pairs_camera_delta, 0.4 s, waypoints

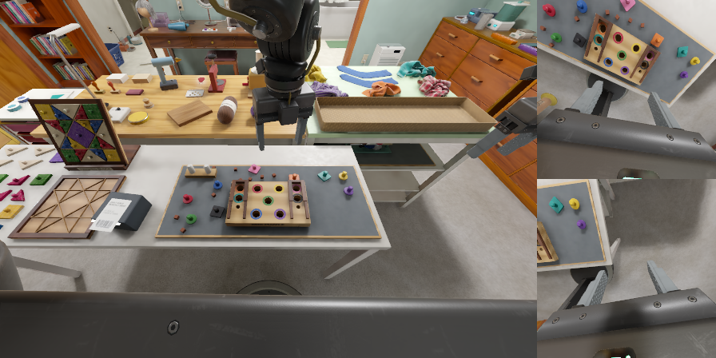R 513 -65 412, -1 57 82, 99 -10 7, 70. L 28 -89 423, 0 60 80, 97 -19 14, 80. Base. Head 1 53. Camera 624, 0 -60 -80

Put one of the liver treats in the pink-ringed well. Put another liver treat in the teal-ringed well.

R: position x=+69 y=+66 z=-28 rotation rx=+4.5 ry=-9.7 rz=-8.2 grip=-43 | L: position x=-48 y=+18 z=+13 rotation rx=+0.0 ry=-16.7 rz=-22.4 grip=-52 | base forward=+0 left=+0 turn_left=+0.0
